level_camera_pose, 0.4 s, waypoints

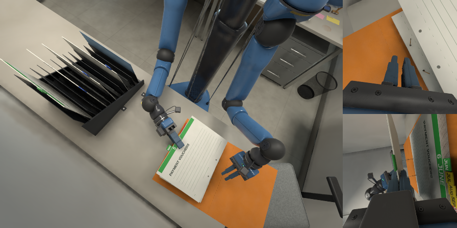R 109 652 121, 60 14 -78, -13 99 8, 6. L 315 678 2, -39 84 -37, -41 20 89, 13. Base. Camera 760, 10 92 37, 99 -11 0
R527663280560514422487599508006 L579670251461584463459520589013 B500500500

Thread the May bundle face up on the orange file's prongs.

R528664280561513421488599507000 L579670250462584462458520588013
